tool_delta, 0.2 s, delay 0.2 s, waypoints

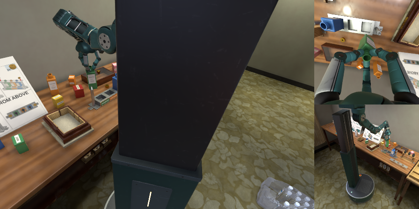R -300 417 803, 0 100 6, -82 4 -57, 17, tips 0 -16 152, 15 9 152, -15 9 152. Base. Camera 634, 7 61 79, 99 -12 0

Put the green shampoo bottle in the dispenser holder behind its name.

R531467530495505446486t500507497i489494495m510495495 B500500500
